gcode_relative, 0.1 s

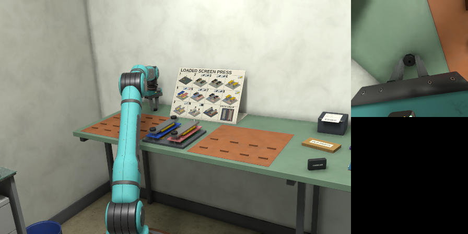R 1001 133 15, 0 0 -100, -82 58 0, 30. Base. Camera -1101 -532 683, 92 23 -32, 22 -97 -7

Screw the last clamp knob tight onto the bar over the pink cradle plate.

G91 G1 X-0.6 Y-0.5 Z9.0 A-0.1 B0.1 C0.0 S24.6
